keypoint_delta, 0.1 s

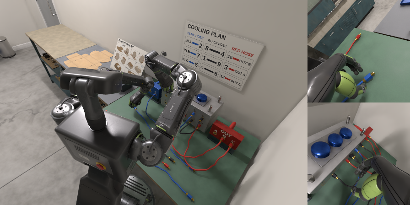R 86 645 782, -4 98 18, 82 14 -55, 30, tips 15 24 124, 24 69 125, 6 69 125, -10 41 66, -22 39 60. L -115 868 861, 3 100 9, 92 -6 38, 31, tips 15 -24 124, 23 -70 125, 6 -69 125, -10 -40 66, -21 -39 59. Base. Camera 922, 1 70 71, 100 -2 0

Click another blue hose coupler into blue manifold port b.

R500500500504501498497500503t500499500i500500500m500500500r500500500l500500500 L499504501504499501495499497t500500500i500500500m500499500r500500500l501500500
